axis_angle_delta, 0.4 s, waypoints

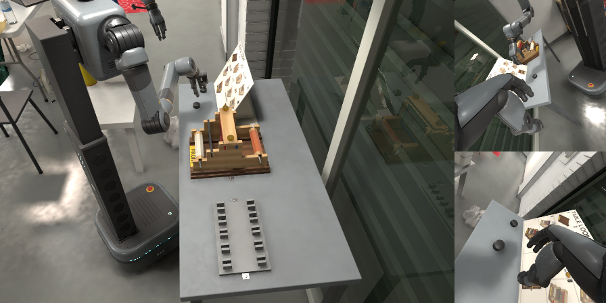R 452 -60 160, 11 -11 -99, 82 57 3, 55, tips 17 11 123, 27 83 125, 6 83 125, -13 40 66. L 517 416 246, 8 -9 -99, 16 98 -7, 52, tips 17 -12 124, 27 -81 125, 6 -81 125, -13 -40 66. Base. Camera -321 -1236 1105, 45 56 -70, 78 -63 0

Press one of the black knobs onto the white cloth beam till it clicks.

right position: 1.1 8.6 -8.6; rotation: -0.15 -0.06 0.99 22.6; gripper: 5.5; thumb: 0.0 0.0 0.0; index: 0.0 0.0 0.0; middle: 0.0 0.0 0.0; ring: 0.0 0.0 0.0
left position: 0.0 0.0 0.0; gripper: 5.2; thumb: 0.0 0.0 0.0; index: 0.0 0.0 0.0; middle: 0.0 0.0 0.0; ring: 0.0 0.0 -0.1
base: 0.0 0.0 0.0
